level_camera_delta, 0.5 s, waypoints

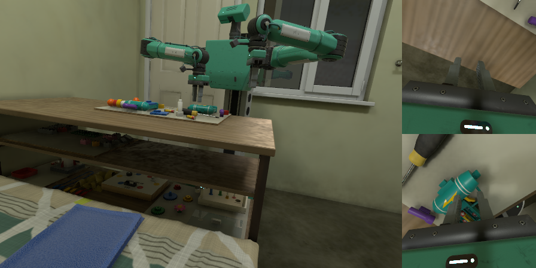R -14 84 1128, 0 100 0, -66 0 75, 30. L 200 -9 872, 0 100 1, 2 -1 100, 30. Camera 921, 2 23 97, 100 -8 0

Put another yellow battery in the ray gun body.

R400500447500591500500 L501500500
